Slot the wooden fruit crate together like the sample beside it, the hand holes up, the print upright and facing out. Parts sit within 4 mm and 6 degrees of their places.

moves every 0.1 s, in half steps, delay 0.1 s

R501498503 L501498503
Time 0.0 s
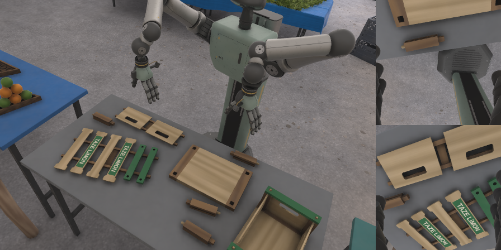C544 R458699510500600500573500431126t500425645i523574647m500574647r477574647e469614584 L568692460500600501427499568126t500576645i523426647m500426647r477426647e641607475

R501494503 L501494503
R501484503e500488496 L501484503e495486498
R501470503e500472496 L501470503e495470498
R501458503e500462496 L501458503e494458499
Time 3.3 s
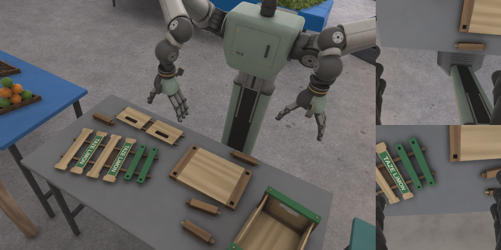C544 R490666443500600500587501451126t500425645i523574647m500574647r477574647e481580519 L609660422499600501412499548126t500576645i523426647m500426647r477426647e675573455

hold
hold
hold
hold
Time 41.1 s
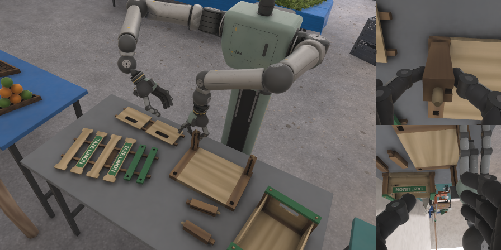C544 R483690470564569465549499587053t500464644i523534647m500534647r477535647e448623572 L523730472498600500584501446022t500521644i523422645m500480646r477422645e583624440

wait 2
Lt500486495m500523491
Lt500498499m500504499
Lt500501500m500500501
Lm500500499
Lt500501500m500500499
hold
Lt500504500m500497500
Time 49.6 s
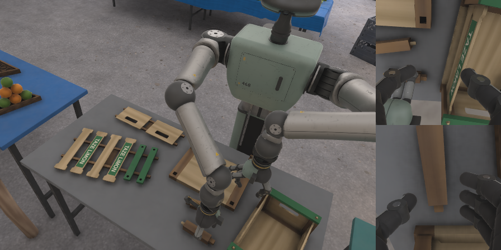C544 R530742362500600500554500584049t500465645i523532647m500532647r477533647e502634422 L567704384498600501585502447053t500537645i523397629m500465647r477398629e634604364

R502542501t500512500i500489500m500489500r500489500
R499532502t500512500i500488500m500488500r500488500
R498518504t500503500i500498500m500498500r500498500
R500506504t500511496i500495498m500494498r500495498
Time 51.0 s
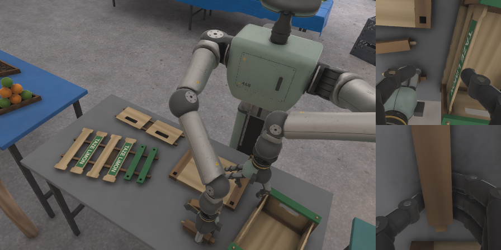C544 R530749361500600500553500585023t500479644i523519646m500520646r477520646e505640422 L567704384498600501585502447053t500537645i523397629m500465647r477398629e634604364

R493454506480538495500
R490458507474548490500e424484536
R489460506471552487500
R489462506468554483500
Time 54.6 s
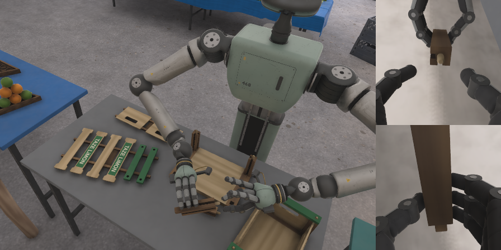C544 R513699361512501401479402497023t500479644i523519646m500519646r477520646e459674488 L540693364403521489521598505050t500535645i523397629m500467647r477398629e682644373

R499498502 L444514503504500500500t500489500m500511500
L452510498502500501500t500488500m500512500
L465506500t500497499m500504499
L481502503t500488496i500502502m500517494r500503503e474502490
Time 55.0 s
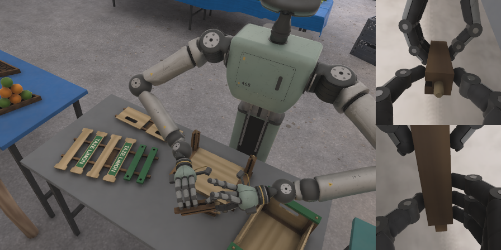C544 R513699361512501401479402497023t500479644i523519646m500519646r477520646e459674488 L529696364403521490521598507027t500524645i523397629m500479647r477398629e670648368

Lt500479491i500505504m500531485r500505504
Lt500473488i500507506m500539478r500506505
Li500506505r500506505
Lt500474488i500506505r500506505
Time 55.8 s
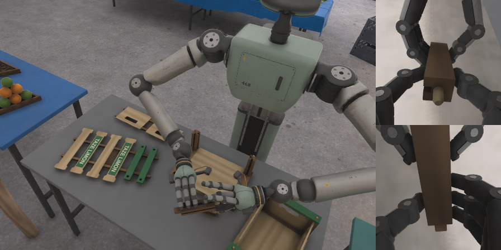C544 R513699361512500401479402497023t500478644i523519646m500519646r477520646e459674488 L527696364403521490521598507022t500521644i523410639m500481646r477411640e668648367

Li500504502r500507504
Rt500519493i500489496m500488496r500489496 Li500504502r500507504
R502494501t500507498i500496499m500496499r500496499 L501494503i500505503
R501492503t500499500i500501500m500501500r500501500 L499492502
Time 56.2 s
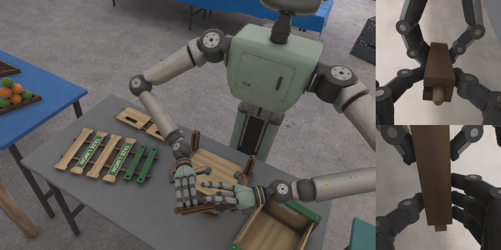C544 R513699361512500401478402497024t500478644i523519646m500519646r477520646e459674488 L527696364403521490521598507022t500521644i523415642m500481646r477419644e668648367

R501492503 L499492502
Ri500501500m500501500r500501500
Rt500500499i500501500m500501500r500501500
Rt500498500i500503500m500503500r500503500
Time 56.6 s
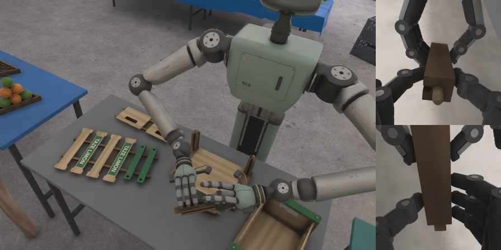C544 R513698361512501401479402497028t500476644i523521646m500521646r477521646e459674489 L527695364403521490521598507022t500521644i523418644m500481646r477421645e668648367

Rt500493500i500508500m500508500r500507500
R499500508t500488500i500511500m500511500r500510500
R495502535i500511500m500511500r500511500
R492504562504500502500t500493500m500507500
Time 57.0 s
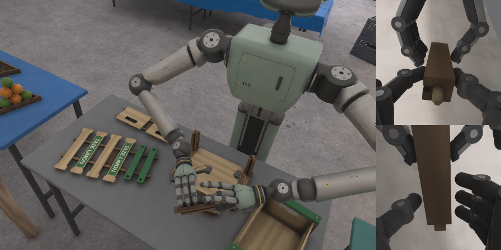C544 R513698362512501401479402497044t500468644i523530646m500530646r477529646e459674489 L527695364403521490521598507022t500521644i523418644m500481646r477421645e668648367

R486504564519500502500
R481502551534500502500 L502500505498500499500
R475504537546500505500 L514508513487504490500
R468508527552498506500e466406517 L525518522472508479500
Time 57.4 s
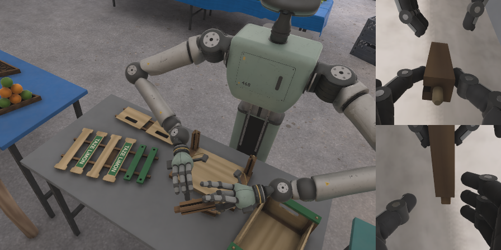C544 R509699374512518402480404480053t500464644i523535646m500535646r477535646e454666500 L527695365403522490522597505022t500521644i523418644m500481646r477421645e668648367

R460510519554498507500e471404496 L530518527463512470500
R457512513554500507500e483422475 L530516531458516466500
R456512511548500506500e491442467 L531512529457520465500
R460512510540500505500e496460465 L529512528456524462500
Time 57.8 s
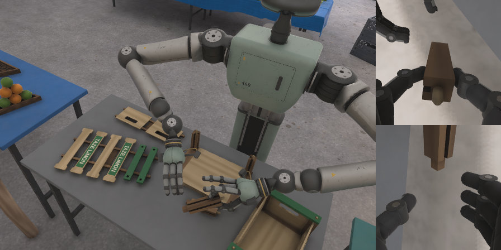C544 R500702378510554416485418445053t500464644i523535646m500535646r477535646e448648500 L534700370409541491542587474022t500521644i523418644m500481646r477421645e670642367

R476510509525500503500e499476473 L524510529458528461500
L523510528460530462500
R501502503 L523510526462532463500e462446487
L523510528462534463500e451440487
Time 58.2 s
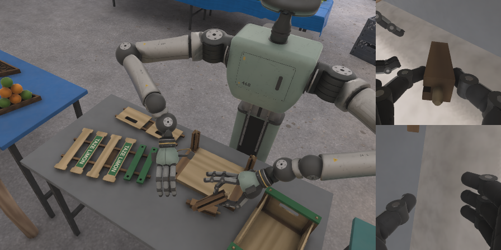C544 R496704379509566425486426434053t500464644i523535646m500535646r477535646e448642496 L540704376422562493553560440022t500521644i523418644m500481646r477421645e668632365

L523510528465538462500
L522510525468540464500
L522510525473542463500
L523512528473544463500
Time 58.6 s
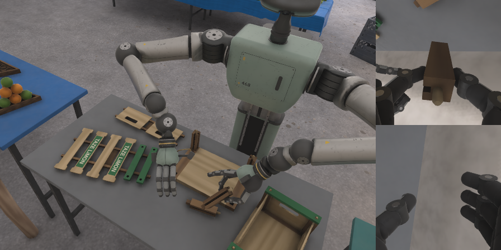C544 R496704379509566425486427434053t500464644i523535646m500535646r477535646e448642496 L546707381439579494543526413022t500521644i523418644m500481646r477421645e657620363

L522512525474546464500
L521512527479546464500e424454503
L523512528483548466500e426452508
L524514529484550467500
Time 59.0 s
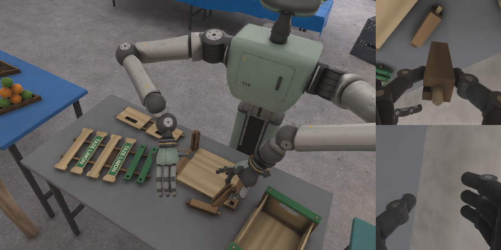C544 R496704379509566425486427434053t500464644i523535646m500535646r477535646e448642496 L550710385458591496517503402022t500521644i523418644m500481646r477421645e643609363

L527516528487552466500
L526516529490552465500
L528518530494550469500
L528522530498548471500
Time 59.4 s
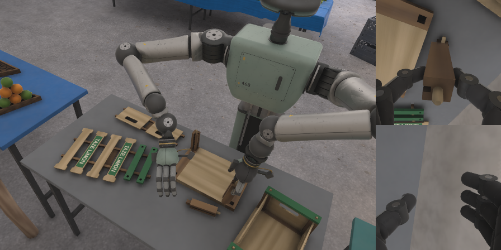C544 R496705379509566425486427434053t500464644i523535646m500535646r477535646e448643496 L557714392485599498473494404022t500521644i523418644m500481646r477421645e627602366

L524526524499536478500
L517530516500522485500
L511522509501512492500
hold
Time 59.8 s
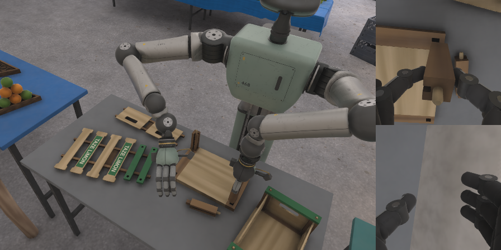C544 R495705379509566425486427434053t500464644i523535646m500535646r477535646e448643496 L562720396500600500450500413022t500521644i523418644m500481646r477421645e616603368

hold
hold
hold
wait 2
R504498500 L504498500
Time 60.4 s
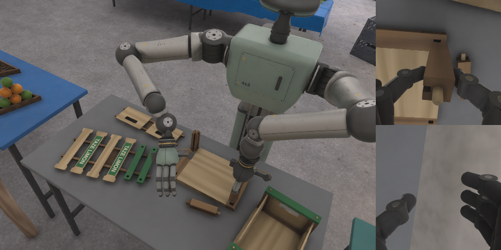C544 R496705379509566425486426434053t500464644i523535646m500535646r477535646e448643496 L562720396500600500449500414022t500521644i523418644m500481646r477421645e615603368

hold
hold
hold
L502500501
L502502501
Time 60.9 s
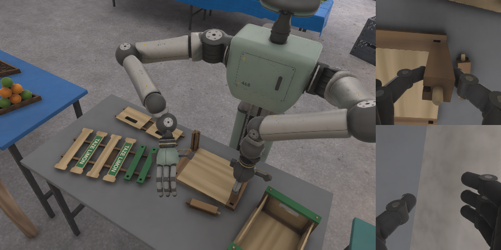C544 R496704379509566425486427434053t500464644i523535646m500535646r477535646e448643496 L562720396500600500450500414022t500521644i523418644m500481646r477421645e615603367

L503506503500498500500e489500504
L503508503500496500500e487500505
L503508503499496497500e489508500
L503508503e492512499
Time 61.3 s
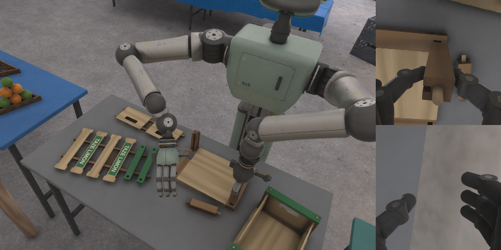C544 R496704379509566425486427434053t500464644i523535646m500535646r477535646e448642496 L562721396500600500451500413022t500521644i523418644m500481646r477421645e614603368

L503508503500496500500
L501510503
L502510501
L502510501
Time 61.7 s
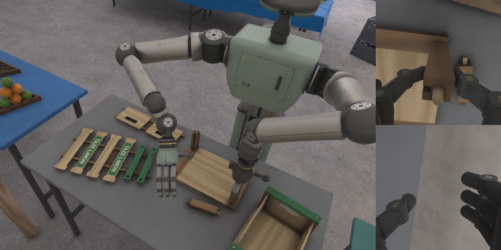C544 R496705379509566425486427434053t500464644i523535646m500535646r477535646e448643496 L562724397501600500453501412022t500521644i523418644m500481646r477421645e612606368

L504510502
L504510502
L502510501
L502508501
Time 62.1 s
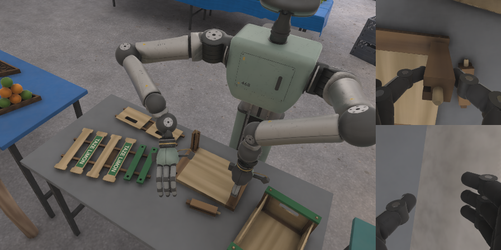C544 R496704379509566425486426434053t500464644i523535646m500535646r477535646e448643496 L562726397501600500453501412022t500521644i523418644m500481646r477421645e612607367

L503508499
L503510499
L504510502
L502510501
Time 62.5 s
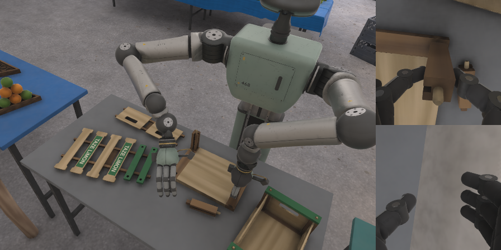C544 R496704379509566425486426434053t500464644i523535646m500535646r477535646e448643496 L562729397501600500453501412022t500521644i523418644m500481646r477421645e611609367

L502510501
L504498502
hold
hold
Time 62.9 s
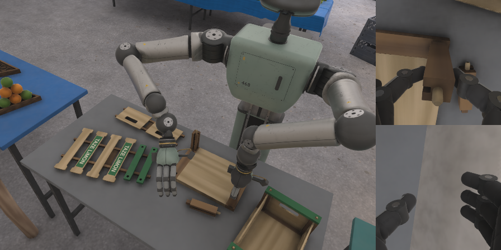C544 R496704379509566425486426434053t500464644i523535646m500535646r477535646e448643496 L562730397501600500453501412022t500521643i523418644m500481646r477421645e611610367

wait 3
Lt500479491m500534483
Lt500491497m500515495
Lt500501500m500500501
Lm500499500
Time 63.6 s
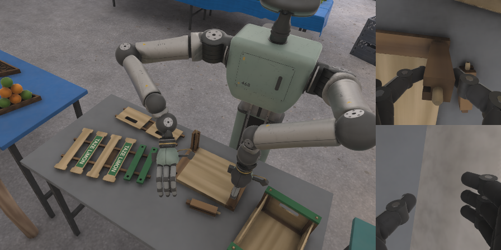C544 R496704379509566425486426434053t500464644i523535646m500535646r477535646e448643496 L562730397501600500453501412024t500522644i523418644m500480646r477421645e611610367

L503500499
Lt500500499m500500499
L502500501t500502500m500499500
Lt500507500i500495497m500494500r500494497
Lt500513501i500488493m500488500r500487492
Lt500512501i500488492m500488500r500486492
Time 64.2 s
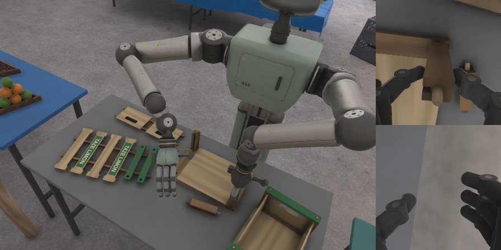C544 R496704379509566425486427434053t500464644i523535646m500535646r477535646e448643496 L562730397501600500453501412031t500525644i523417643m500477646r477420644e611610367

Lt500508501i500490493r500487491
Li500495496m500497500r500489492
Li500494495r500493494
L504484502r500493494
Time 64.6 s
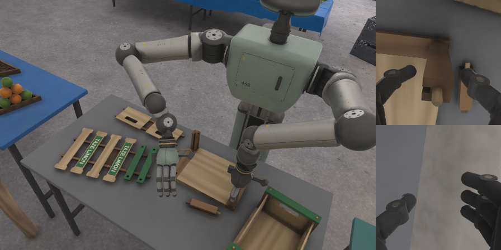C544 R496704379509566425486427434053t500464644i523535646m500535646r477535646e448643496 L562730397501600500453501412052t500536645i523406637m500466646r477404635e611610367

L504468502r500496496
L502452501r500497497
L502440501
L502436501r500497498
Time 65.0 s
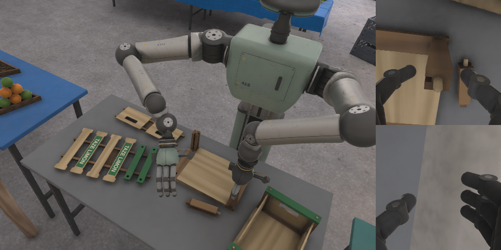C544 R496705379509566425486427434053t500464644i523535646m500535646r477535646e448643496 L562724397501600500453501412053t500536645i523405636m500465646r477400632e613606367

L503440503
L502460501
L502484501
Lr500499499
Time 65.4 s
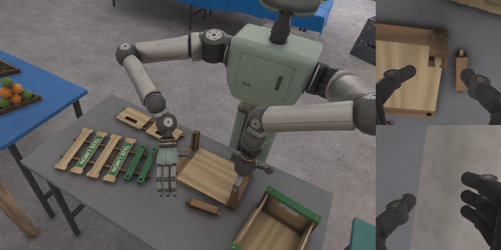C544 R496704379509566425486426434053t500464644i523535646m500535646r477535646e448643496 L562712397501600500453500412053t500536645i523405636m500465646r477398630e617599369

hold
hold
L504498502 B498494500
Le496494505 B494481500
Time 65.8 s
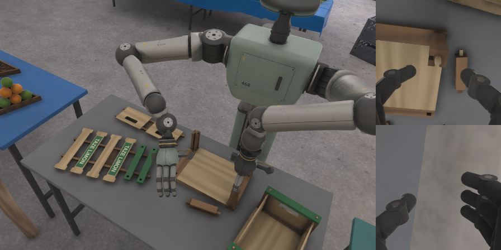C544 R496705379509566425486427434053t500464644i523535646m500535646r477535646e448643496 L562712397501600500453501412053t500536645i523405636m500465646r477398629e617598369

B490466500
B487455500
B486450500
B487452499
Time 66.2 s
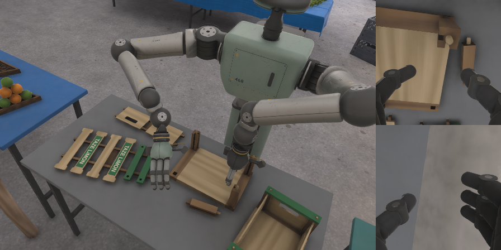C544 R487704388509566425486427434053t500464644i523535646m500535646r477535646e438642505 L554712406501600500453501412053t500536645i523405636m500465646r477398629e607597379

B489461500
B493475500
L512502492502500501500 B497490500
L511500494
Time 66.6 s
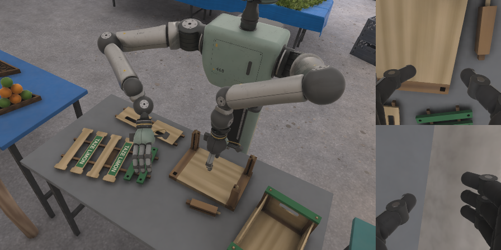C544 R472705402510565425486426434053t500464644i523535646m500535646r477535646e425643517 L538712420502600500453501412053t500536645i523405636m500465646r477397629e595598391

hold
hold
hold
hold
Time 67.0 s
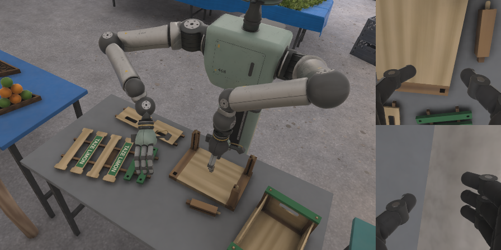C544 R474704400509566425486427433053t500464644i523535646m500535646r477535646e425643518 L540712418501600501453501412053t500536645i523405636m500465646r477397629e595597391

hold
hold
hold
R537514495512502499500 L524482480
